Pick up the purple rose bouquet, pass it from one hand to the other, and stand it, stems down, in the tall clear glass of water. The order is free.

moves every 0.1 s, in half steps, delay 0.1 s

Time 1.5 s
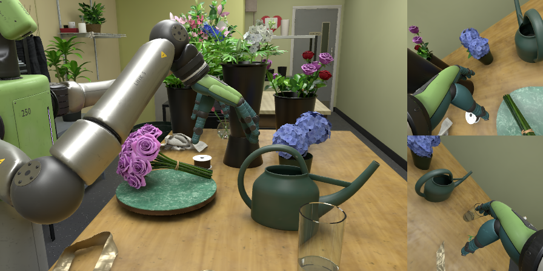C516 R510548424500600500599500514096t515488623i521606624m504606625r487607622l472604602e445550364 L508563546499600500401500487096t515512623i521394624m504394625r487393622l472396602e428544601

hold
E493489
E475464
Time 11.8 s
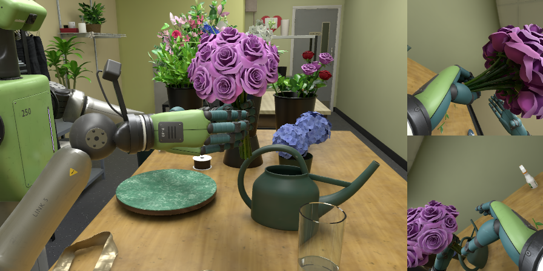C516 R505534409553503585585497447096t515488623i521606624m504606625r487607622l472604602e407598357 L523538442488481403402517509000t515461624i522440625m505453618r489454615l476450606e457575555

R498504498512504498500 L521498474492492508500
L510498488
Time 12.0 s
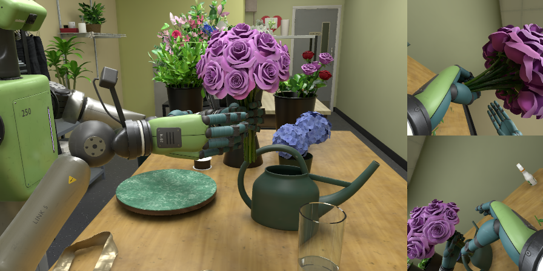C516 R505534408555497584584500445096t515488623i521606624m504606625r487607622l472604602e407601359 L526538439492476403401514505000t515461624i522440625m505453618r489454615l476450606e458576551

hold
hold
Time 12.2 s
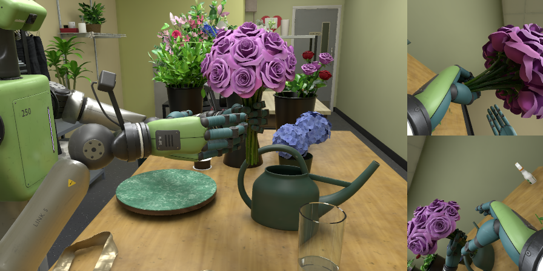C516 R505534408555496583583500445096t515488623i521606624m504606625r487607622l472604602e407601359 L527538438493475403401513504000t515461624i522440625m505453618r489454615l476450606e458576551

R514498512504492498500 L500500500496500502500
R529494527506486494500 L500500498492500502500
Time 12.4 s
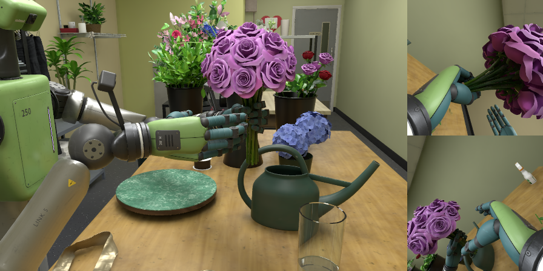C516 R505534408555496584584500445096t515488623i521606624m504606625r487607622l472604602e408601359 L527538438493475403401513504000t515461624i522440625m505453618r489454615l476450606e458576550

R545490543510480492500 L500502498490500504500
R553488553512476492500 L500500500488500506500
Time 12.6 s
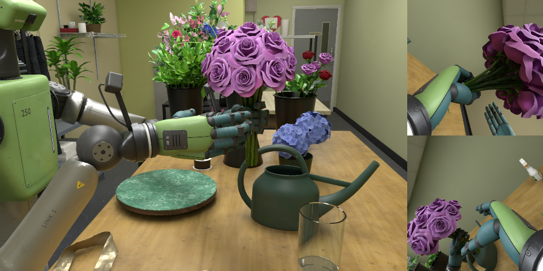C516 R509533412549492587587500451096t515488623i521606624m504606625r487607622l472604602e412601362 L527538438493472404401512503000t515461624i522440625m505453618r489454615l476450606e457580548

R555488567510478494500 L500500500488500504500
R550486575506486496500 L500502500492500502500
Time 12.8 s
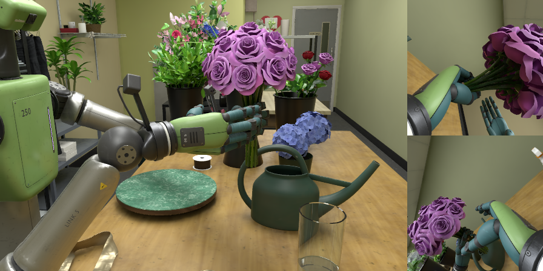C516 R514531419540487591591499459096t515488623i521606624m504606625r487607622l472604602e418599365 L527538438494467406400510503000t515461624i522440625m505453618r489454615l476450606e455584546

R542486583504494498500
R534486585
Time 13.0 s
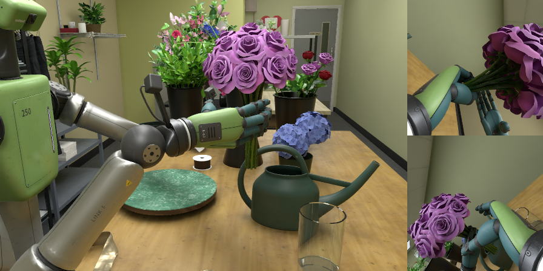C516 R519529427536485592593499464096t515488623i521606624m504606625r487607622l472604602e425599372 L527538438494465407400509502000t515460624i522440625m505453618r489454615l476450606e455585544

R528488573
R523490560
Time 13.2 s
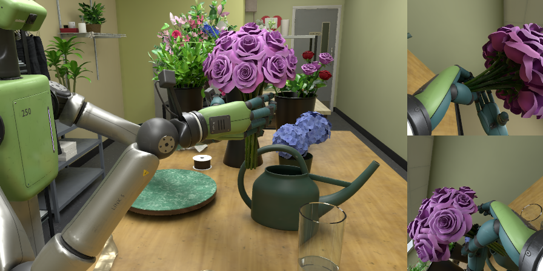C516 R523528436536484592593499464096t515488623i521606624m504606625r487607622l472604602e430599379 L527538438494465407400509502000t515460624i522440625m505453618r489454615l476450606e455585544

R515494542
R509494526
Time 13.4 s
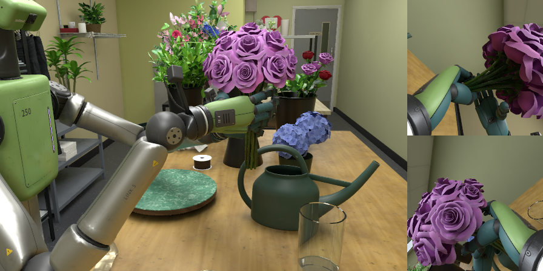C516 R525527442536484592593499464096t515488623i521606624m504606625r487607622l472604602e433599383 L527538438494465407400509502000t515460624i522440625m505453618r489454615l476450606e455585544

R504496512
hold
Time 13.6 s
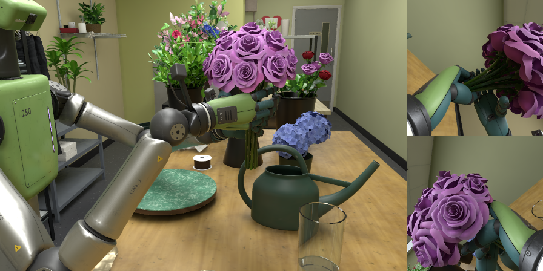C516 R526527444536484592593499463096t515488623i521606624m504606625r487607622l472604602e434599384 L527538438494465407400509503000t515460624i522440625m505453618r489454615l476450606e455585545

hold
hold
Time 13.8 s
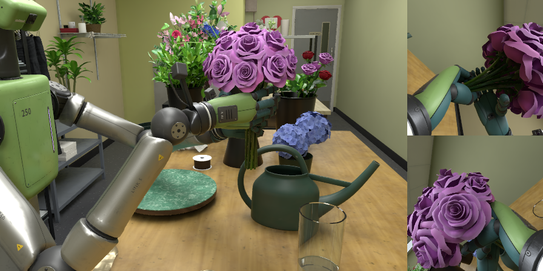C516 R526527445536484592593499463096t515488623i521606624m504606625r487607622l472604602e434599385 L527538438494465407400509503000t515460624i522440625m505453618r489454615l476450606e455585545

R500500500t503514502i500499500m500486501r498516493l497507495
Rt504522503i501488503m500482501r498517493l496505497
Rt505537503i502482504m499484502r498517492l496505497
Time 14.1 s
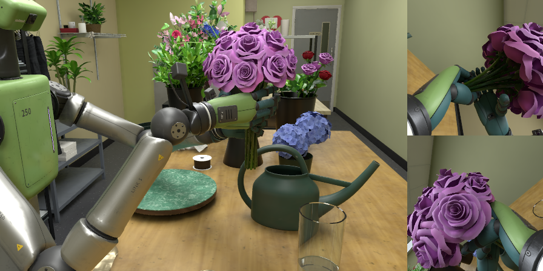C516 R526527445536484592593499463092t516495625i521605625m504600626r487615619l471607601e434599385 L527538438494465407400509503000t515460624i522440625m505453618r489454615l476450606e455585545

Rt503535500i503481503m499482498r498514492l497505496
Rt502533497i502481501m500482497r499511493l498505496
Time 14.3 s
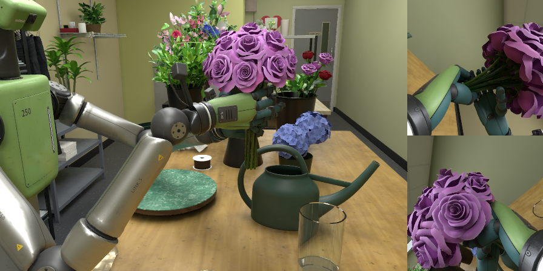C516 R526527445536484592593499463061t519515627i523592628m503589627r485625614l468609599e434599385 L527538438494465407400509503000t515460624i522440625m505453618r489454615l476450606e455585545

Rt502534492i500481500m500483497r499507495l498505496
Rt502534491i500481499m501483495 Ll501502499
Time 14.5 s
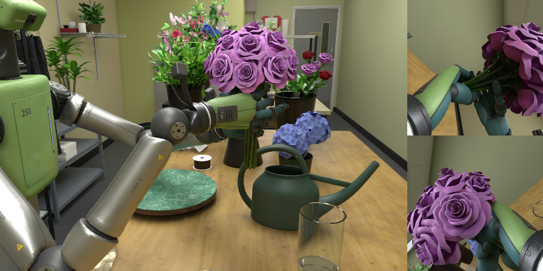C516 R526527445536484592593499463045t520523627i524587628m503579625r485633609l467611598e434599385 L527538438494465407400509503000t516460624i522440625m505453618r489454615l476450606e455585545

Rt501534491i500481499m501483495l499505496
Rt500534490l499504496 Ll501503498
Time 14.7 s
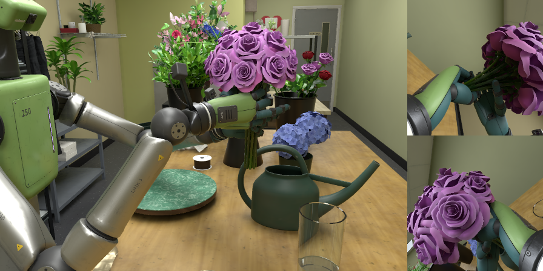C516 R526527445536484592593499464042t520524627i524585628m503577625r484634608l466614595e434599384 L527538438494465407400509503000t516460624i522440625m505453618r489454615l476451605e455585545

Rt498535490m501484494
Rt497535490m500484494
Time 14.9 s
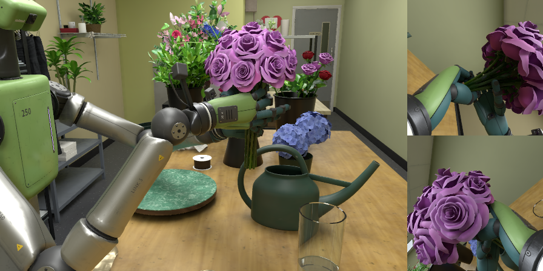C516 R526527445536484592593499464041t520524627i525584628m504575624r484634608l466616594e434599384 L527538438494465407400509503000t516460624i522440625m505453618r489454615l476452604e455585544

Rt496535490l499503497
Lt499500499i500497500m499489507r499488507l496491504
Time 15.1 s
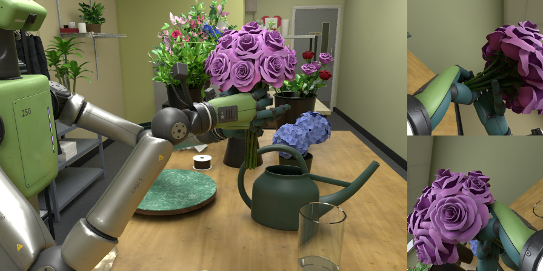C516 R526527445535484592593499464040t519524628i525583628m503575624r484634608l466615594e434599384 L527538438494465407400509503000t516459624i522440625m505453618r489454615l476453604e455586544

Lt496523501i500490501m500487505r500487505l497486505
Lt496528501i500482502m500487504r500485506l497486504
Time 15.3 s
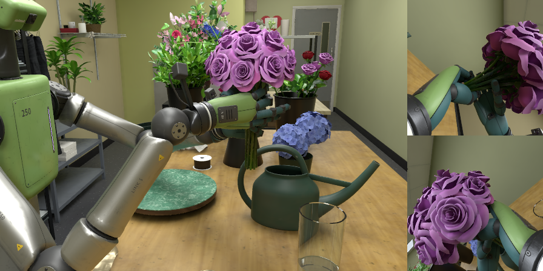C516 R526527445535484592593499464040t517524628i525583628m503575624r484634608l466617593e434599385 L527538438494465407400509503002t515460623i522438625m504448622r488448619l474448606e455586544

Lt497534501i498482502m500487503r500484504l499485503
L500502500t497522498i499482500m500486503r500483504l500484501
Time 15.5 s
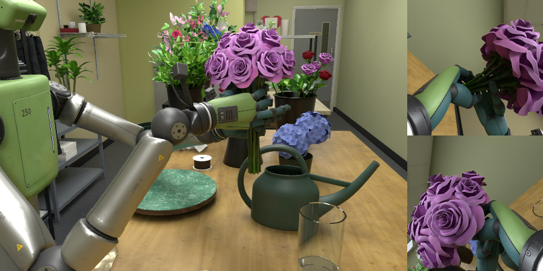C516 R526527445536484592593499464039t513524627i525582628m502574623r484634608l465617592e434599385 L527537438494465407400509503032t513480625i522427627m505440624r489440621l473439609e455585544

Lt499507499i501483499m500486503r500485502l501484500
Lt499497500i502485499m500487501r500486500l502484498
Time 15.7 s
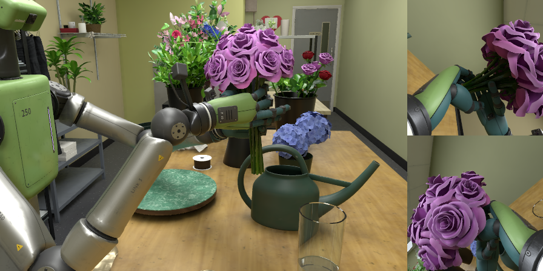C516 R526527445536484592593499463039t512524627i525582628m503574623r484634608l465617592e434599384 L527538438494465407400509503055t511494624i520419627m504431626r489428624l473429610e455585545

Lt500496500i501489498m500487500r499487499l502489499
Lt500499500i500495499m500487499r499487499
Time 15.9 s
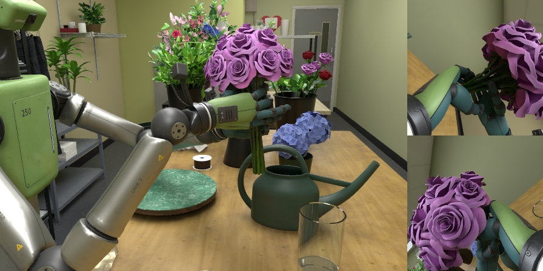C516 R526527445536484592593499463039t512524627i525582628m502574623r484634608l465618592e434599384 L527538438494465407400509503062t511492624i522408626m504423627r489420624l474419609e455585545

Lm500487499r499487498l500497500
Lm500488499r500489498l499496500
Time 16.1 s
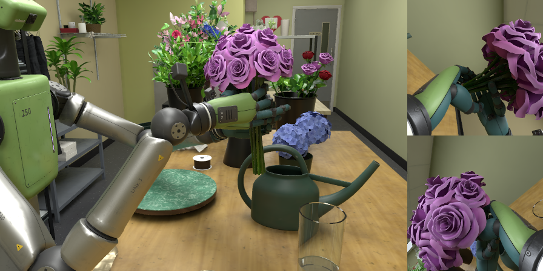C516 R526527445536484592593499463039t512524627i525582628m502574623r484634608l465618592e434599385 L527538438494465407400509503067t511491624i522405625m504414626r488412623l475415609e455585545

Ll499496500
Ll499496499
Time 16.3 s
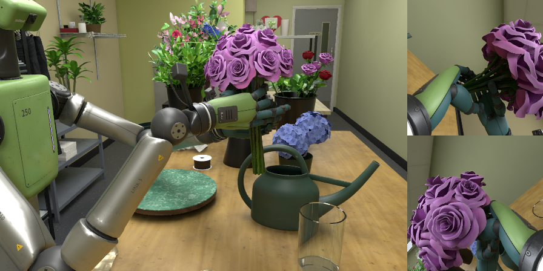C516 R526527445536484592593499463039t512525627i525582628m502574623r484634608l465618592e434599385 L527538438494465407400509503071t511492624i522405625m504407626r488405622l474412609e455585545

L500500502r500499500l499494498
L502502518502500500500
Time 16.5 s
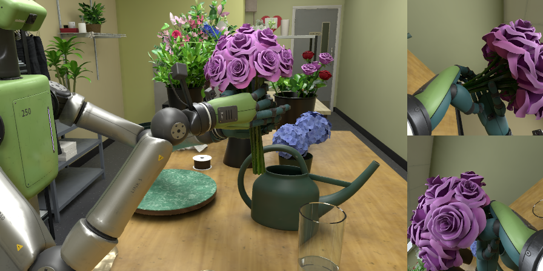C516 R526527445536484592593499463039t512525627i525582628m502574623r484634608l465618592e434599385 L527538438494465407400509503072t511492624i522405625m504405626r488404622l474410608e455585545

L503504536504500498500l500497499
L507504556510496496500l500499500
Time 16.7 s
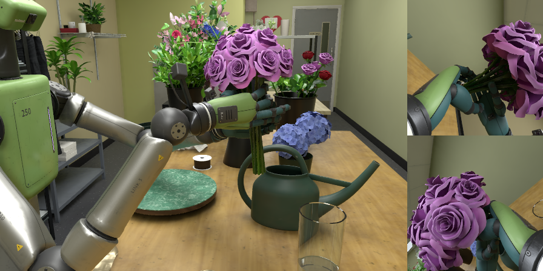C516 R526527445536484592593499463039t512525627i525582628m502574623r484634608l465618592e434599385 L527538440494466406400509503073t511492624i522405625m504405626r488403622l473406607e454585548

R502498498 L511504566518494494500l500499500
R510496490498500502500 L515500566524492491500
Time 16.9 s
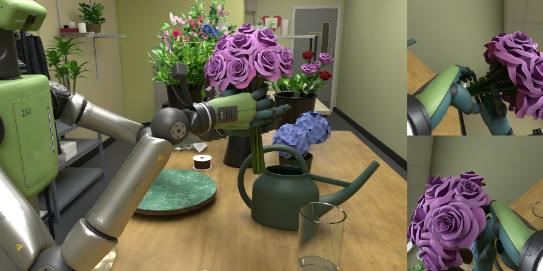C516 R526527445536484592593499463039t512525627i525582628m502574623r484634608l465618592e434599384 L528539447496470405401511501073t511492624i522405625m504405626r488403622l473406607e454580556

R520494480496502502500 L517500558528490489500l499498499
R533492469494504504500 L517498548528488489500
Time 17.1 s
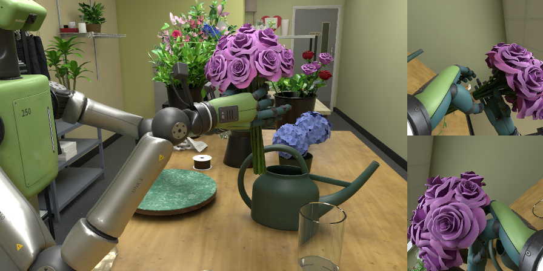C516 R528526443536485592593500463039t512525627i525582628m502574623r484634608l465618592e435597383 L530539454498480402401515499073t511492624i522405625m504405626r488403622l473405607e454573564

R543492461492506506500 L517496540528488489500
R555494451490508506500 L517496532528488489500
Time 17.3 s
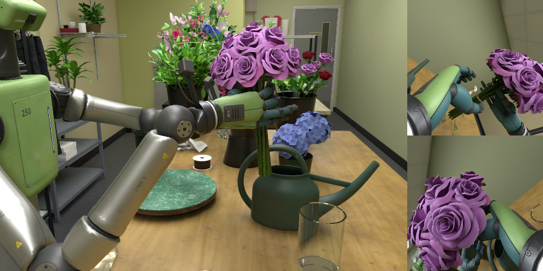C516 R532526440538488592592500462039t512525627i525582628m502574623r484634608l465618592e437593381 L532540459502490401402519497073t511492624i522405625m504405626r488403622l472404606e454564570

R565496443488510506500 L517496528530488489500
R569500439486510508500 L515496524530488489500
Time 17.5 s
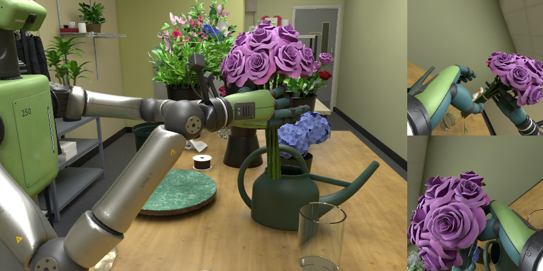C516 R538526434541493591591500459039t512525627i525582628m502574623r484634608l465618592e439588379 L534540462506501400403524495073t511492624i522405625m504405626r488403622l472403606e454553573

R567506439488510508500e520450478 L516496520528488487500
R565512439488510508500e518454484 L516494518528488487500
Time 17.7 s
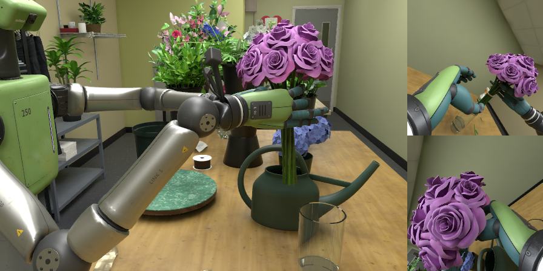C516 R546526428544499590590501456039t512525627i525582628m502574623r484634608l465618592e442583377 L536540464510511401404529493073t511492624i522405625m504405626r488403622l472403606e454544575

R561516445490508508500e518462494 L516494516528488489500
R549516457492508506500 L514494512524488491500
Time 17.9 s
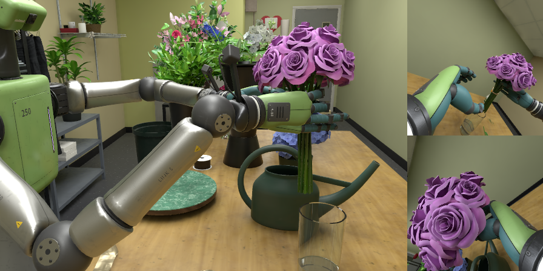C516 R553528421547504588588501453039t512525627i525582628m502574623r484634608l465618592e444579376 L538540466516521403406534492073t511492624i522405625m504405626r488403622l472403606e453534575

R539514465492506504500 L510498508520490492500
R529510475494504504500 L508498504516494494500
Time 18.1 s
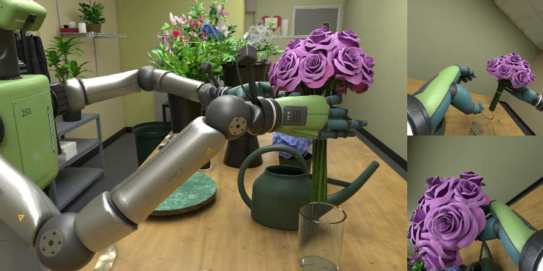C516 R558530417549507587587502451038t511525627i525582628m502574623r484634608l465618592e445576376 L540540468521528406408538491073t511492624i522405625m504405626r488403622l472403606e453527574

R518508484496504504500 L506498504510496496500e496460490
R510502492 L502498502506498498500
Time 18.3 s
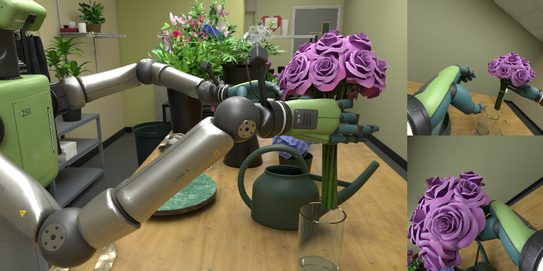C516 R561531414550510586587502450038t511525627i525582628m502574623r484634608l465618592e446575376 L540540468523533408409540492073t511492624i522405625m504405626r488403622l472403606e452523573

R502500498
L500502498500500500500
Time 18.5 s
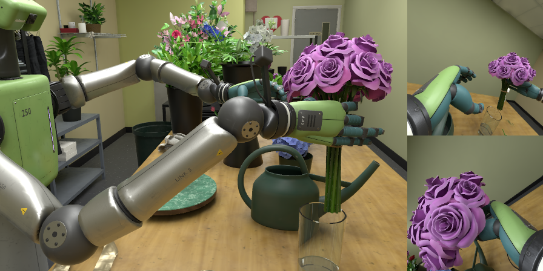C516 R562532414550511586586502449038t511525627i525582628m502574623r484634608l465618592e446574376 L541540469524534409409541492073t511492624i522405625m504405626r488403622l472403606e452521573

L500502500
R500500500502500500500
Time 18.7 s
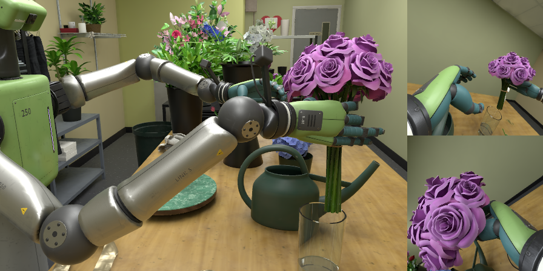C516 R562532414550511586586502449038t511525627i525582628m502574623r484634608l465618592e446575376 L541540469524534409409541492073t511492624i522405625m504405626r488403622l472403606e452521573

R498502498506500500500
R496504498512500500500
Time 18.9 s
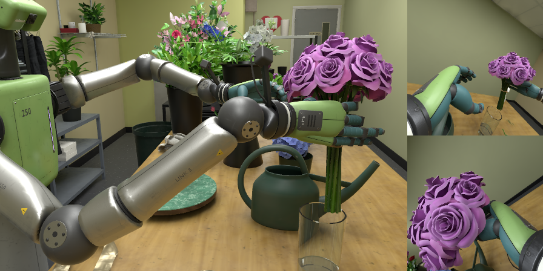C516 R562532414550510586586503449038t511525627i525582628m502574623r484634608l465618592e446575376 L541540469524534409409541492073t511492624i522405625m504405626r488403622l472403606e452521573

R494506498518502502500
R494510498522502502500
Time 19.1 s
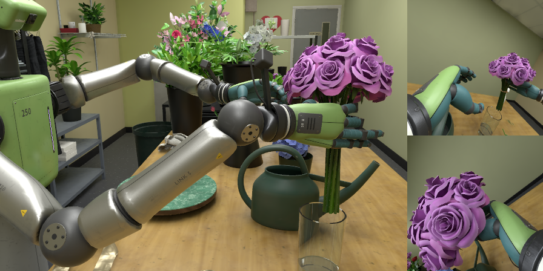C516 R562533413550506586586506449038t511525627i525582628m502574623r484634608l465618592e445577377 L541540469524534409409541492073t511492624i522405625m504405626r488403622l472403606e452521573

R496532496520500502500
R496552496516500502500
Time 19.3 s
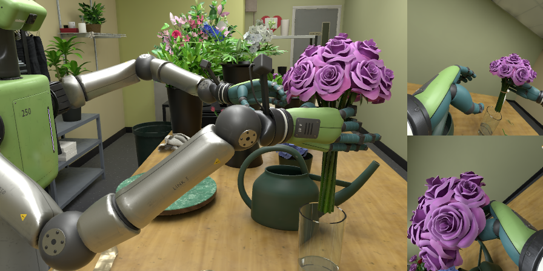C516 R561534413551499586585511449038t511525627i525582628m502574623r484634608l465618592e444580378 L541540469524534409409541492073t511492624i522405625m504405626r488403622l472403606e452521573

R496566496
R498570496
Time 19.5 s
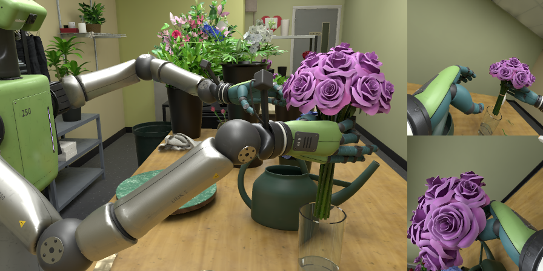C516 R561540413551495586585515450038t511525627i525582628m502574623r484634608l465618592e441585378 L541540469524534409409541492073t511492624i522405625m504405626r488403622l472403606e452522573

R500574496
R500576496
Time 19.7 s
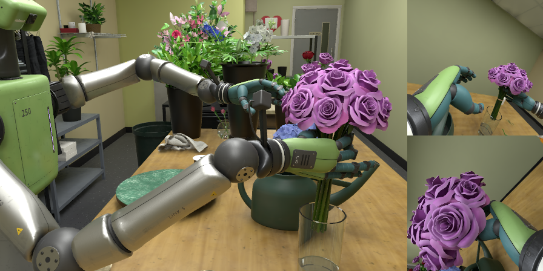C516 R561548412551495586585515450038t511525627i525582628m502574623r484634608l465618592e439589378 L541540469524534409409541492073t511492624i522405625m504405626r488403622l472403606e452522573

R498574498
R498572498e480524498
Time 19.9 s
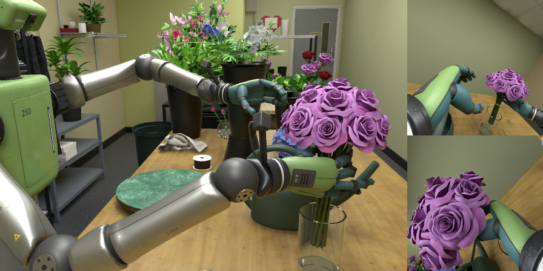C516 R561556412551495586585515450038t511525627i525582628m502574623r484634608l465618592e437592379 L541540469524534409409541492073t511492624i522405625m504405626r488403622l472403606e452522573

R500568498
R500556496
